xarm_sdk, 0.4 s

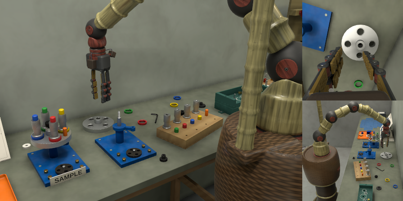R 633 386 152, -2 0 -100, 88 48 -2, 47. Base. Camera -548 717 618, 84 -40 -37, -43 -90 1
arm.set_servo_cartesian([632.9, 386.4, 152.4, -179.1, -0.2, 118.8])
arm.set_gripper_position(302)
base.move(0.0, 0.0, 0.0)

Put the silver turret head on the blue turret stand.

arm.set_servo_cartesian([658.1, 395.7, 86.6, -179.8, -0.1, 118.8])
